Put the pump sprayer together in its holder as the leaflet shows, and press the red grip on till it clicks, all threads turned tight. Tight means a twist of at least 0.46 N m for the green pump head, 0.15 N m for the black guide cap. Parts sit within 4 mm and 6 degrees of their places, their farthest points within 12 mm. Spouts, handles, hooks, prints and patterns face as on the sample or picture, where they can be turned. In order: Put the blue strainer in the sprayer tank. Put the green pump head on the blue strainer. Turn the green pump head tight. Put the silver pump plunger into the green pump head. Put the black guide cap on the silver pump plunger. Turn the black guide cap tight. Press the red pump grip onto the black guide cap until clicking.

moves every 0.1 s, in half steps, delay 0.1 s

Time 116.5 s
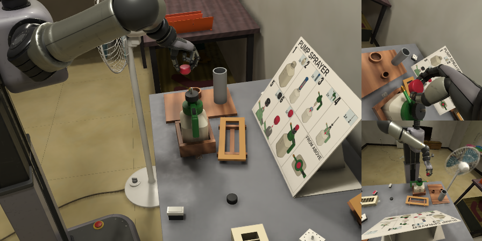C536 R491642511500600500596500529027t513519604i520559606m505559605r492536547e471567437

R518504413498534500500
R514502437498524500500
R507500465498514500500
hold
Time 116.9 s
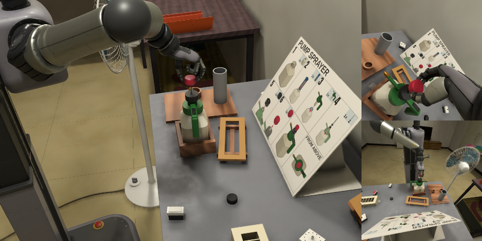C536 R495643496500600500599500511027t513519604i520559606m505559605r492536547e468568425

hold
R498500502
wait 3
R498500504
hold
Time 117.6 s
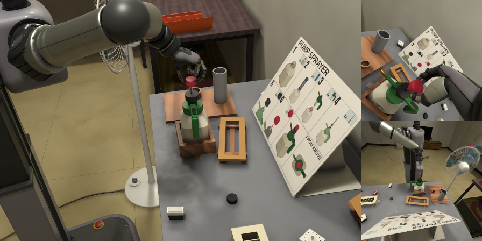C536 R495643495500600500600500509027t513519604i520559606m505559605r492536547e467568424

hold
R498498504
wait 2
R498506502
R498514502t500513497i499492498
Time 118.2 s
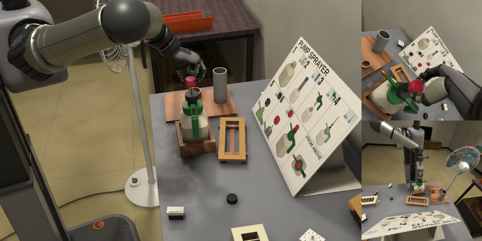C536 R495643496500600500600500509027t513519604i520559606m505559605r492536547e468568424

R498520502
R498522502
R498520502
R498520502
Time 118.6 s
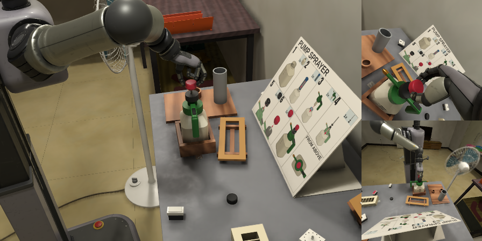C536 R495646496500600500600500509027t512519604i520559605m505559605r492536547e468569425

hold
hold
R498502502
hold
hold
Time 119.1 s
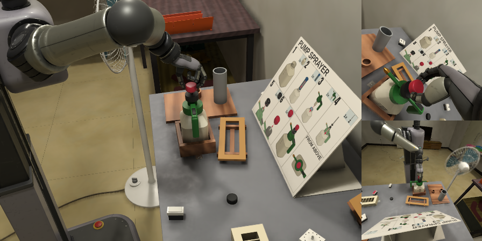C536 R495648496500600500600500509027t512519604i520558605m505558605r492536547e469570426

Rt502523493i499487496m499489496r500500501
R498504502t504536485i498481493m499482493
R498508502t505539482i497479492m499481492
R498512502t505539482m500481492
R498516500r500500499
R498520500t505537484i498480493m500482493
R500524500t505534486i498482494m500484494
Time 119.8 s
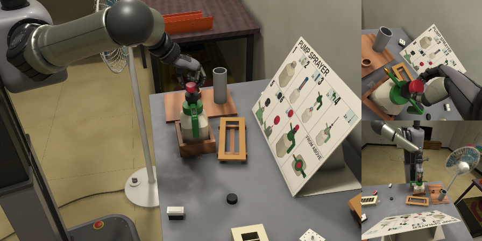C536 R495649496501600500600499509026t512519604i519558605m505558604r492536547e469570426

R500528500t504531489i498484495m500486495
R500528500t504528490i498485496
Rt504527491i498486496m500487496
Rt504525492i498487497m500488496
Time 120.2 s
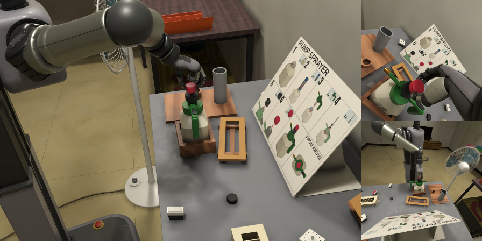C536 R495649496501600500600499509026t511519604i520558605m504558604r492536547e469570426

hold
Rt504527491i498486496m501487496
hold
R500514500t503523494i499488497m500489497
R498504500t503521494i499489497m500490497
R498490500t503519495i498490497m500491497e497500492
R500476500t502518496i498491498m500492498
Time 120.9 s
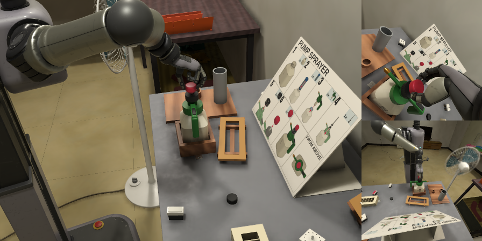C536 R495649496501600500600499509026t512519604i521558605m505558605r492536547e469570426

R498458502t502517496
R498440502t502517496i499492498
R496442502t502516496
R498452502
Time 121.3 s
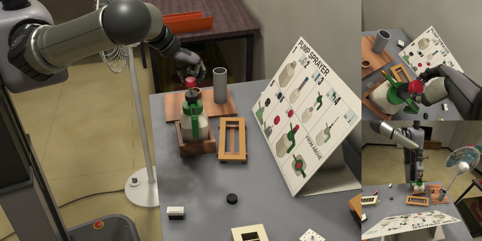C536 R495642496500600500600500509027t512518604i520558605m505558605r492536547e468568424

R498470502t501515496
Rt501515497m500493498
hold
hold
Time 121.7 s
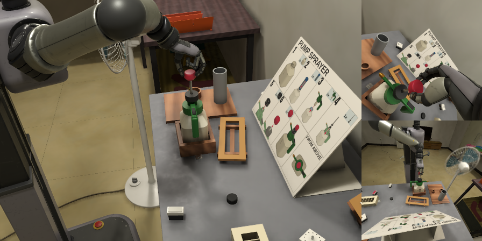C536 R495637496500600500600500509027t512518604i520558605m505558605r492536547e466565423

R498514502
R498532502
R498548502
R500554502
R500548502
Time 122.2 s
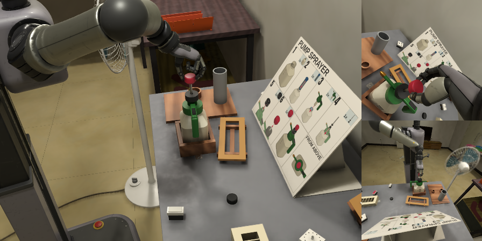C536 R495641496500600500600500509027t512518604i520558605m505558605r492536547e467567424

R498536502
R498520502
hold
Rt500515497i499493499
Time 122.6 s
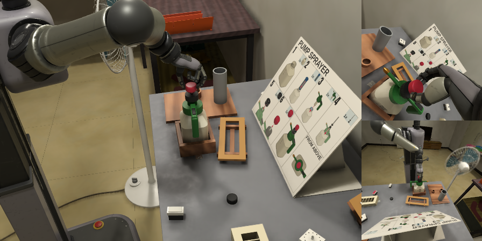C536 R495648496500600500600500509027t512518604i520558605m505558605r492536547e469570426

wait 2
R498500502t500508499i499496499m500496499
Rt501500500i500500499m500499500
Rt500499500i500502500m500502500
R498498502t500498500i500503500m500503500
R498496502t500497500i500504500m500504500
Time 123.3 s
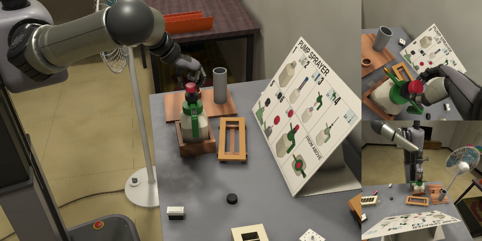C536 R495648496500600500600500509030t512516605i520559605m505559605r492536547e469570426

R498490502t500492500i500508500m500508500r500499502
R498476502t500486500i500515500m500515500r500499504e495496489
R498458500t501487500i500515500m500515500r500498506
R493434493r500499505
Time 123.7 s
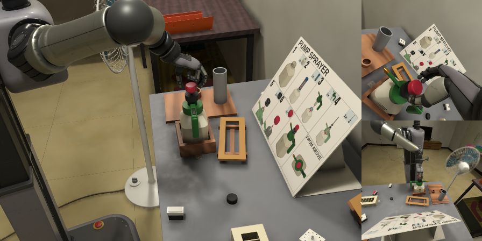C536 R495647496500600500600500509047t512509605i520568606m505568605r492535549e469569426

R484418482m501505500r500500504
R471414469r500500503
R460422456
R462440456
